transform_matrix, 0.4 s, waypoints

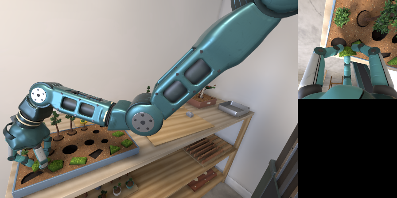R 548 232 85, 5 -9 -100, -55 -84 5, 26, tips 0 -21 151, 19 11 151, -19 11 151. Base. Camera 94 365 477, 46 -81 -37, -84 -53 10
matrix: 0.835 -0.548 0.049 0.548 -0.543 -0.835 -0.087 0.232 0.088 0.046 -0.995 0.085; gripper: 0.026; thumb: 0.000 -0.021 0.151; index: 0.019 0.011 0.151; middle: -0.019 0.011 0.151
base: 0.000 0.000 0.000

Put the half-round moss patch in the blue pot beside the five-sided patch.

matrix: 0.707 -0.707 0.011 0.561 -0.707 -0.707 0.001 0.255 0.007 -0.008 -1.000 0.071; gripper: 0.011; thumb: 0.000 -0.014 0.149; index: 0.011 0.008 0.148; middle: -0.009 0.005 0.146
